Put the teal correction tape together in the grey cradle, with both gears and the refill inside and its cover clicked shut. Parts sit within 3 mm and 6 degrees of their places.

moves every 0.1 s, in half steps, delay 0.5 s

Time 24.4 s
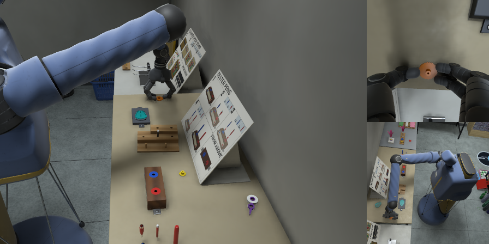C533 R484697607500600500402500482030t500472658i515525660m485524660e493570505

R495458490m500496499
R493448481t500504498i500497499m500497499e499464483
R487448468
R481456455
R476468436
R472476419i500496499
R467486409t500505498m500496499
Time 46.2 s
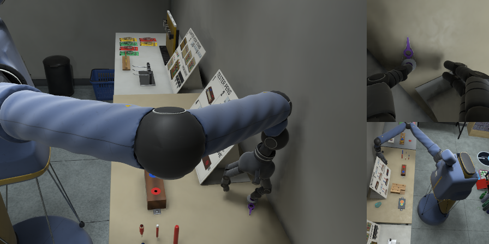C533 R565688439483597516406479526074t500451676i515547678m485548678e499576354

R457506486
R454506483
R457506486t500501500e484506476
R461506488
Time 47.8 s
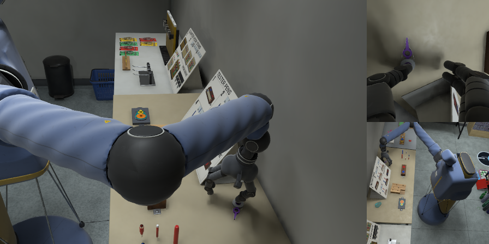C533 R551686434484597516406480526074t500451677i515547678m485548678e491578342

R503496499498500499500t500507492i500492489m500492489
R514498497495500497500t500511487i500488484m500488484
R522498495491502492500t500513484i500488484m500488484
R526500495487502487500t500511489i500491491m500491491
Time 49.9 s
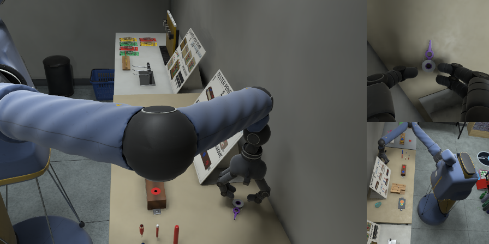C533 R563688431500600500405500530039t500468658i515530660m485529660e496573350

R497518501
R497518501500500500500
R497516501
R499510502
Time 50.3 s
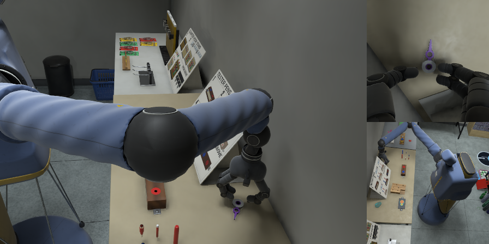C533 R563690431499600500405499530039t500468659i515530660m485530660e496574350

R499504502
hold
hold
R497496501t500504500i500496500m500496500
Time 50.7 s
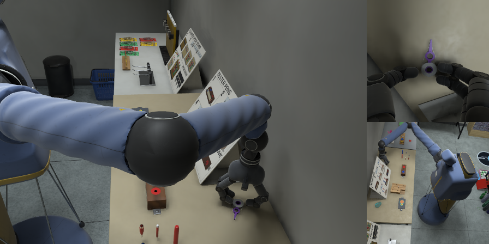C533 R563694431500600500405500531039t500468659i515530660m485530660e497576350

Rt500505500i500495500m500495500
Ri500495500
Rt500503500i500495500m500495500
Rt500502500i500495500m500495500
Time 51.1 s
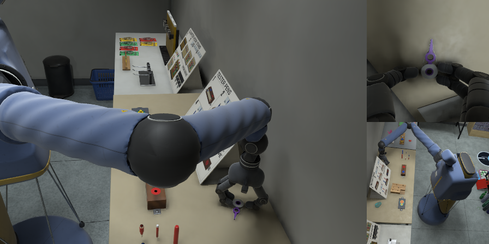C533 R563696431500600500405500530039t500468659i515530660m485530660e497577350

Rt500503500i500495500m500495500
Rt500499499i500500499m500500499
Rt500502498i500498499m500498499
Rt500505497i500497498m500497498
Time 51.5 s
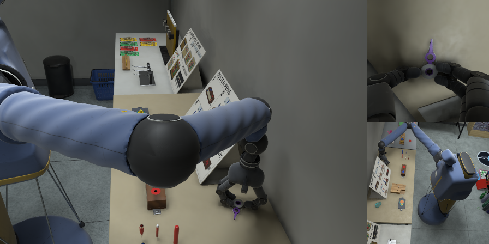C533 R563696431500600500405500530030t500473659i515525660m485525660e497577350

Ri500496498m500496498
Rt500506498i500495498m500495498
hold
hold
Rm500494498
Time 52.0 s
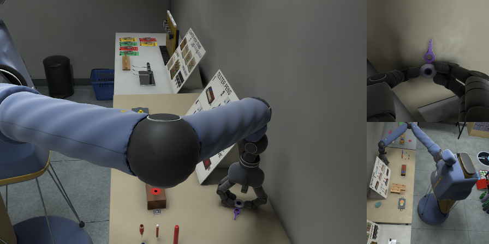C533 R563696431500600500405500530027t500473658i515523660m485523660e497577350

hold
hold
R496486502
R492470502500498500500
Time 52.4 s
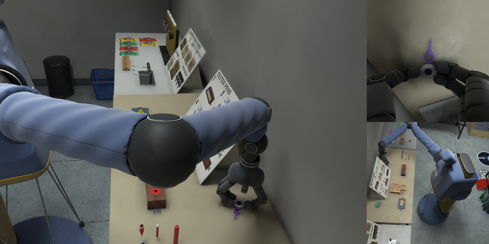C533 R563696431500600500405500530027t500474658i515523660m485523660e497577350

R481452505500496500500e490480494
R466440510500492500500e485472491
R443436517500486500500
R421438522500482500500
R408444528499476502500
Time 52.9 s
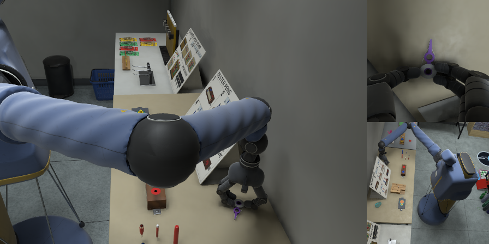C533 R563696431500600500405500530027t500474658i515523660m485523660e497577350

R404450535499470502500
R404458546499462502500e491476499
R406464555499456502500e499472513
R410472567499446502500e509472527
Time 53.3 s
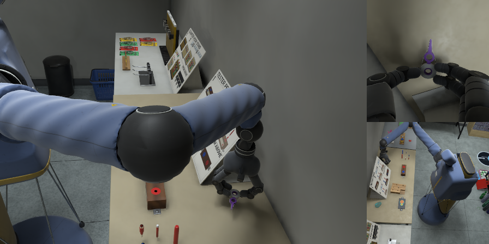C533 R556684433501600500403500524027t500474658i515523660m485523660e493571347

R415478577501438503500e517472541
R423484587501432503500e527470556
R432488592501426503500e531470568
R437494595501424503500e534472575
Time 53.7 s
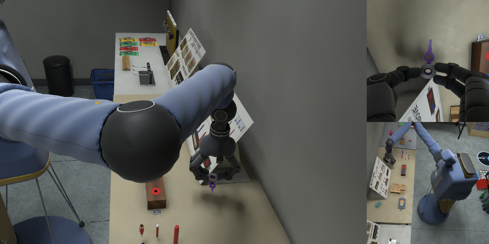C533 R536674440501600500400501502027t500474658i515523660m485523660e489567344

R442496596501424503500e534476579
R445498593502426501500e532478585
R447500594502424501500e532480585
R450500594502426501500e530482589
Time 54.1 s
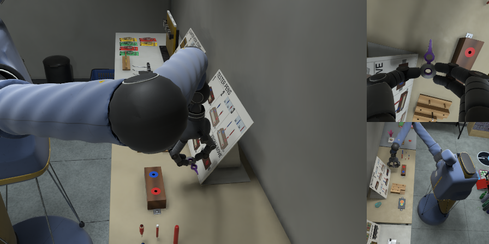C533 R518670455501600500408501460027t500474658i515523660m485523660e492559353

R451502595502426501500e526484591
R453502596502426501500e522486593
R453504593502426501500e521490595
R453506593502424501500e519492596
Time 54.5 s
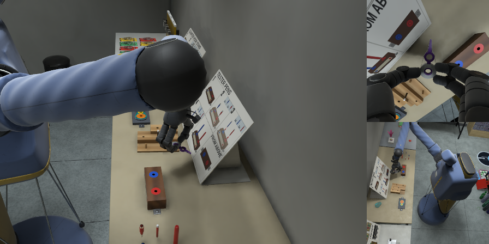C533 R506669474501600499444500417027t500474658i515523660m485523660e499552371

R454508594502424501500e515492598
R455510592502426501500e510496598
R455512592502426501500e508498599
R456514591503426499500e503500598
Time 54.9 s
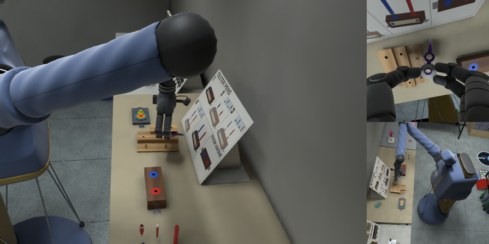C533 R496670494501600499496499400027t500474658i515523660m485523660e505547393

R457516589503428499500e502502597
R458522587502426501500e498506599
R460526588502426501500
R459530585503428499500
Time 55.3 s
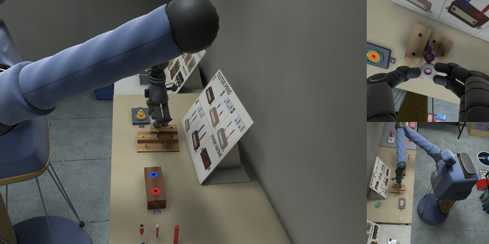C533 R486672514500600499550499413027t500474658i515523660m485523660e507544417

R461532579503432499500
R468530567503442499500
R474528554502452501500e489512564
R483524536502466501500
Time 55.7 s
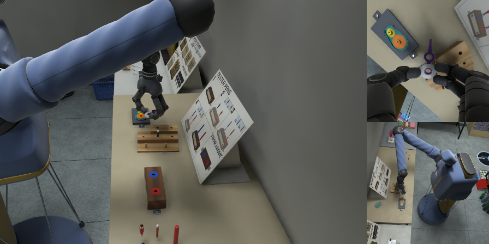C533 R477676533500600499588499452027t500474659i515523660m485523660e506543440

R488520523501480498500
R494512510501492498500
hold
hold
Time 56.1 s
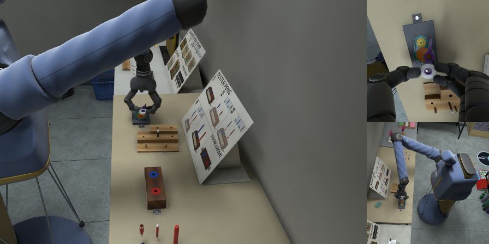C533 R469683550500600499600500500027t500474659i515523660m485523660e504545460

hold
R497500501
R495502501
R495504501
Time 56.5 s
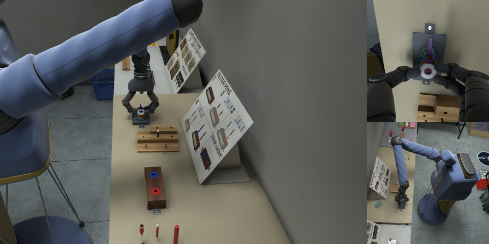C533 R466688555500600499598500518027t500474659i515523660m485523660e502547468

R497506501
R497506501
R497506501
R497506501
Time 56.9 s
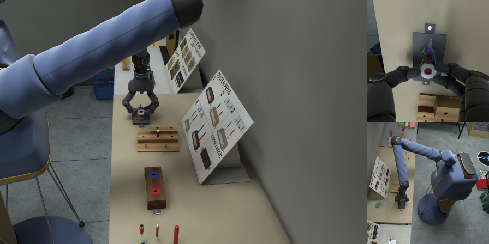C533 R466688555500600500598500518027t500474659i515523660m485523660e502547468

R497506501
R497506501
R497504501
R499502502
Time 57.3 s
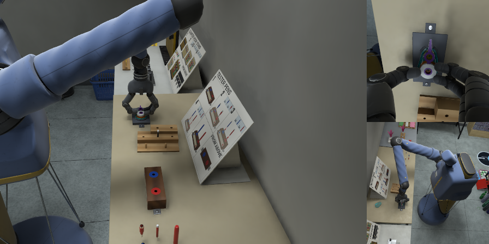C533 R466690555500600500598500518027t500474659i515523660m485523660e503548468

hold
R497498501
hold
hold
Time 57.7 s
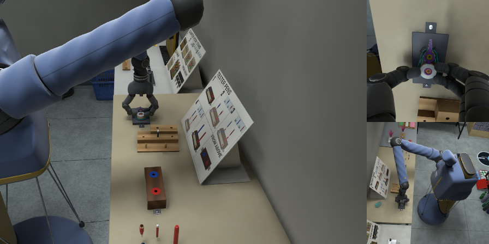C533 R466691555500600500598500518027t500474659i515523660m485523660e503549469

Rt500504499i500497499m500496498
Rt500501500i500499500m500499500
Rt500499500i500501500m500501500
Rt500497500i500503500m500503500
Rt500496500i500504500m500504500
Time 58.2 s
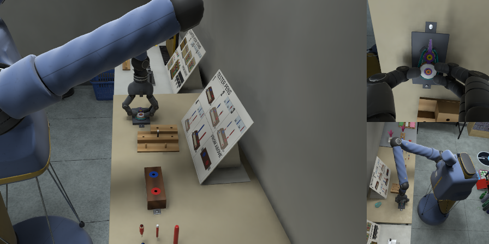C533 R466692555500600500598500518027t500474659i515523660m485523660e503550469

Rt500496500i500505500m500505500
Rt500498500i500504500m500504500
hold
hold
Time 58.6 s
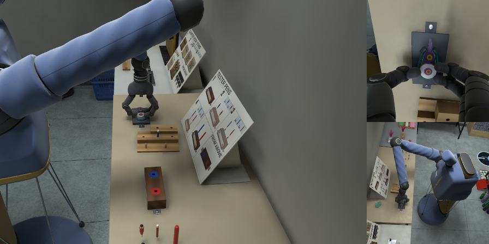C533 R466692555500600500598500518027t500473659i515523660m485523660e503550469

hold
R497496501
R497494501
hold
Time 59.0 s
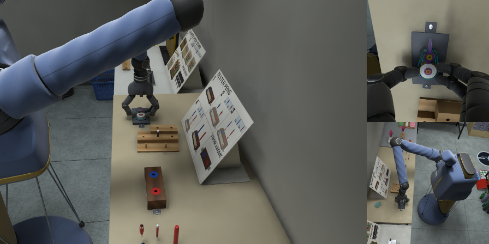C533 R466692555500600500598500518036t500469659i515528660m485528660e503550469

R499496502
hold
hold
R499484502
R504470505
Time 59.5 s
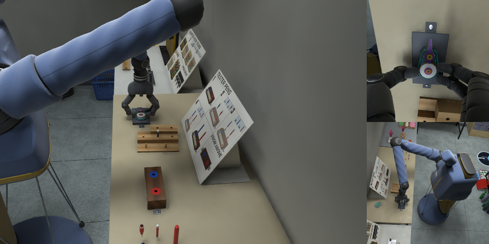C533 R466691555500600500598500518037t500469659i515529660m485529660e503549469

R519462511500504500500
R535462519500508500500t500497500i500503500m500503500
R557466530500512500500t500492504i500509505m500509505
R575474539500516500500
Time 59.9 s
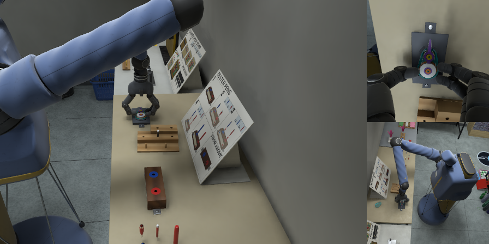C533 R466691555500600500598500518037t500469659i515529660m485529660e503549469

R588484544500520500500t500496502
R596490547500522500500e501512517
R598496543501522498500
R600500543499526497500
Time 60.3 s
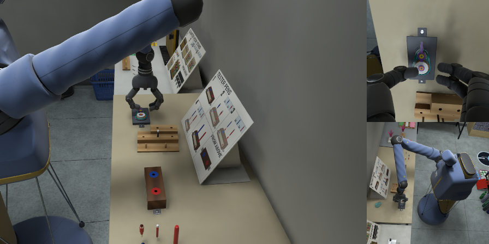C533 R472684558500600500599500514040t500468659i515530660m485530660e502546466

R601504538499530497500t500499501
R600506536501534498500
R595508528501538498500
R586512520499538497500
